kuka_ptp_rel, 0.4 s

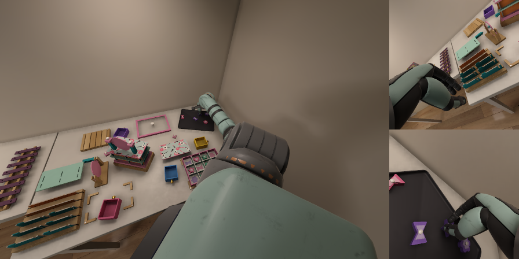R joints 8 44 29 63 43 -65 34, 376 -704 27, 0 0 -100, 65 -76 0, 0, tips 13 30 104, 14 46 104, 5 37 56. L joints 20 15 8 128 80 -136 44, 423 238 195, 0 0 -100, -93 38 0, 14, tips 13 -26 105, 17 -52 106, 3 -52 106. Torso joints 310. Base. Head -59 46. Camera 65 -70 637, 31 -59 -75, -85 -52 5

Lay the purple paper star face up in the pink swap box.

R: PTP_REL {A1 -0.85, A2 1.03, A3 1.53, A4 4.60, A5 2.28, A6 -5.72, A7 2.43}
R: SET_thumb({thumb_x -1.1, thumb_y -3.8, thumb_z 1.2})
R: SET_index({index_x -1.0, index_y 2.7, index_z 0.9})
R: SET_middle({middle_x 0.0, middle_y 0.3, middle_z 2.6})
L: GRIP(14.1)
